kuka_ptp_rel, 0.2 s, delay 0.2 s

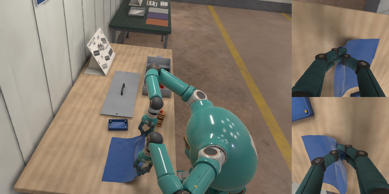R joints 137 55 -81 127 98 -85 -77, 405 -45 84, 21 -1 -98, -98 3 -21, 0, tips 0 -2 145, 12 1 146, -12 4 146. L joints 113 89 -61 137 -82 89 74, 412 220 81, 21 0 -98, 98 -3 21, 0, tips 0 -1 142, 12 7 143, -12 -3 146. Torso joints 337. Base. Camera 440 984 1087, -2 -81 -58, -100 -4 8

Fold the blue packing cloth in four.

R: PTP_REL {A1 -0.74, A2 0.22, A3 0.16, A4 -3.05, A5 1.66, A6 -0.33, A7 -3.49}
L: PTP_REL {A1 1.43, A2 -1.20, A3 -2.08, A4 -3.76, A5 1.45, A6 0.52, A7 -2.47}
